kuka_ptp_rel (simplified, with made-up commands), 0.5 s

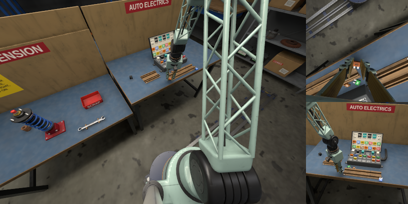R joints 2 43 113 -1 16 9, 792 -33 898, 15 -1 -99, 17 99 1, 28. Torso joints 166. Base. Camera 52 204 1584, 57 -5 -82, -9 -100 0

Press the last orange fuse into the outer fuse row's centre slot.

PTP_REL {A1 7.46, A2 -0.81, A3 -7.61, A4 29.41, A5 15.34, A6 -13.62}
GRIP(18.2)
